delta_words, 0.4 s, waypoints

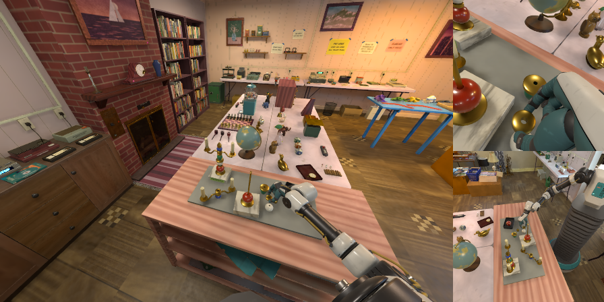R 227 664 508, -41 91 3, 6 0 100, 14, tips 15 26 124, 15 67 125, 6 44 63, -10 42 56, -22 42 51. Base. Camera 1556, 0 58 81, 100 0 0

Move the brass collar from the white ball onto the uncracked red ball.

R left 68 up 153 away 16 ccw 4 close 14t501515496i502484496m500500500r500499501l500500500 B500500500
